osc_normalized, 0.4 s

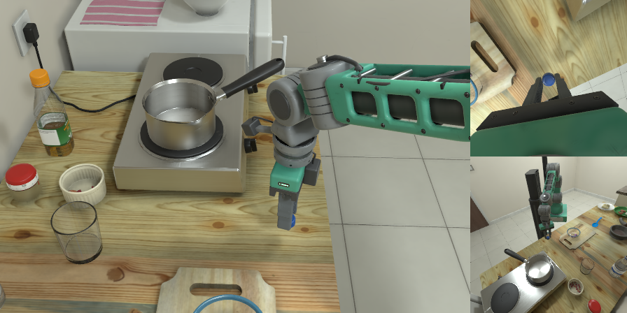R 13 -439 73, 0 0 -100, -88 -48 0, 31. Camera 509 -37 771, -51 -55 -66, -74 68 0

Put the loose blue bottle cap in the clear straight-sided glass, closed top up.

[0.000, -0.001, 0.205, 0.000, 0.000, 0.000, 0.50]
